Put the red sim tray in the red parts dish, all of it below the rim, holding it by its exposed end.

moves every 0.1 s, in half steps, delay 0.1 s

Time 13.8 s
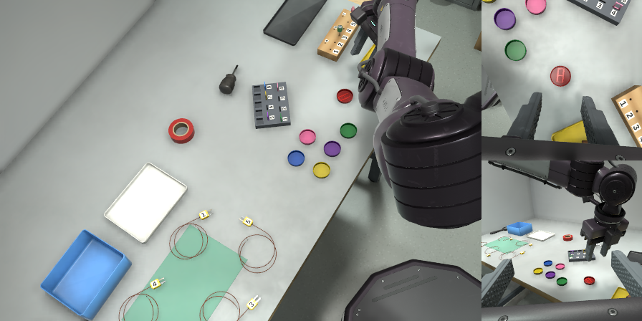C562 R605717419400507494494499600110e705652373 L543752439469594486457499590044e541669363

hold
L502496496
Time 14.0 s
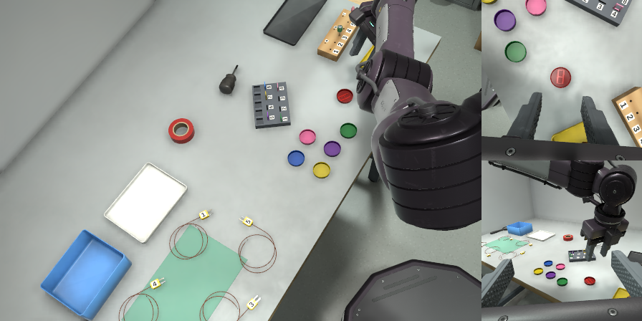C562 R604717419400507494494499600110e705652373 L542753439470594486457500590044e541669363

hold
L501496495
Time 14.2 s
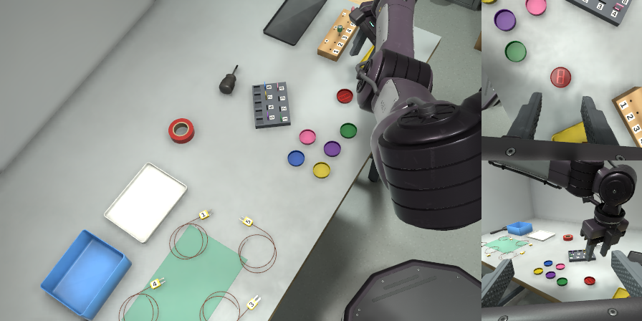C562 R605717419400507494494499600110e705652373 L542753439470594486457500590044e541669363

hold
L499496494
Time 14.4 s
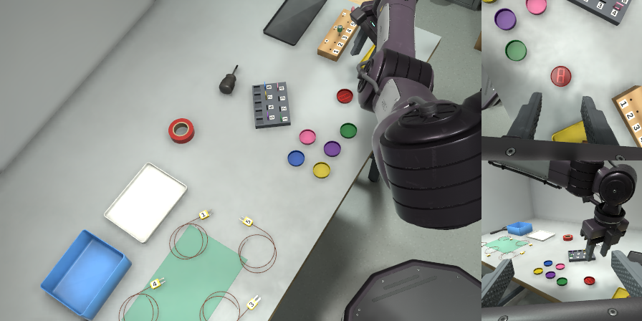C562 R605717419400507494494499600110e705652373 L543752439469594486457500590044e541669363

hold
hold
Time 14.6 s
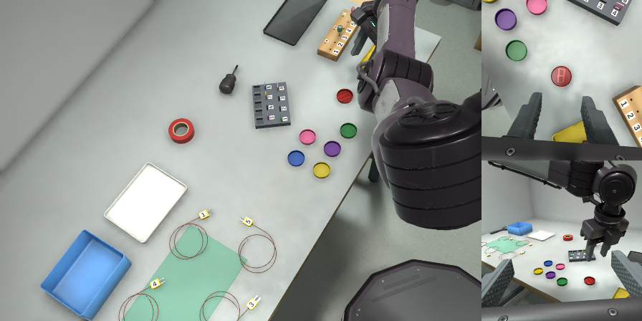C562 R605717419400507494494499600110e705652373 L543752439470594486457500590044e541669363

hold
hold
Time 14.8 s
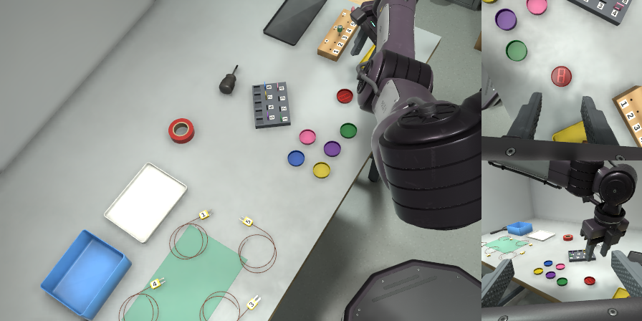C562 R605717419400507494494499600110e705652373 L543752439470594486457500590044e541669363

hold
hold
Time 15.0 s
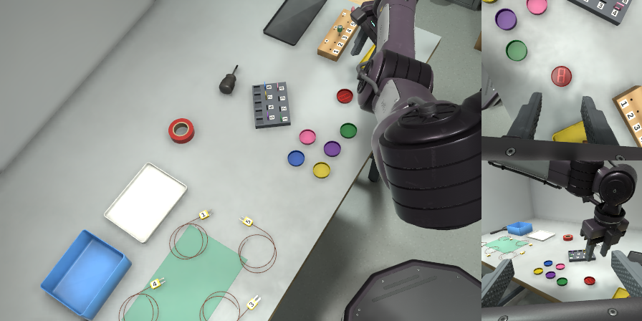C562 R605717419400507494494499600110e705652373 L543752439470594486457500590044e541669363

hold
hold
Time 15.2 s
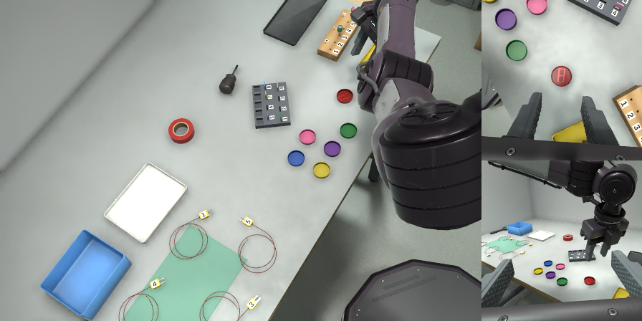C562 R605717419400507494494499600110e705652373 L543752439470594486457500590044e541669363

hold
hold
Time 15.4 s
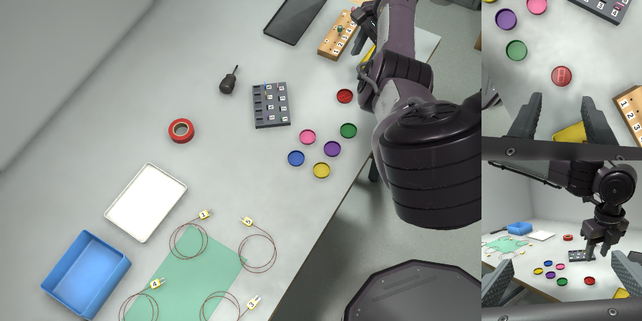C562 R605717419400507494494499600110e705652373 L543752439470594486457500590044e541669363

done
